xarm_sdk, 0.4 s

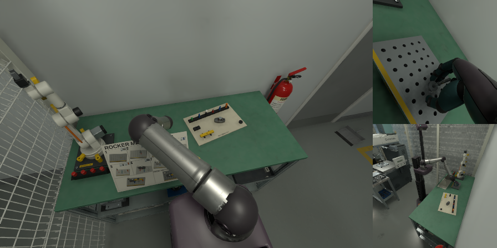R 644 219 38, 0 1 -100, 85 53 0, 32, tips 14 23 124, 23 70 125, 6 70 125, -10 40 65, -21 39 59. Base. Head -11 53. Camera 16 141 928, 59 -12 -80, -20 -98 0
arm.set_servo_cartesian([643.6, 219.0, 37.8, 179.7, -0.3, 122.2])
arm.set_gripper_position(284)
arm.move_thumb(14.5, 23.4, 124.0)
arm.move_index(23.5, 70.4, 125.1)
arm.move_middle(6.3, 70.3, 125.4)
arm.move_ring(-10.0, 39.7, 65.2)
arm.move_little(-21.5, 39.2, 59.2)
base.move(0.0, 0.0, 0.0)
head.move(-11.5, 52.7)

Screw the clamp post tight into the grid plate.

arm.set_servo_cartesian([645.8, 221.8, 37.8, 179.7, -0.3, 122.2])
arm.move_thumb(14.7, 23.4, 123.9)
arm.move_index(23.4, 70.3, 125.1)
arm.move_middle(5.9, 70.0, 125.2)
arm.move_ring(-10.1, 39.7, 66.0)
arm.move_little(-21.2, 39.3, 59.2)
base.move(0.0, 0.1, 0.0)
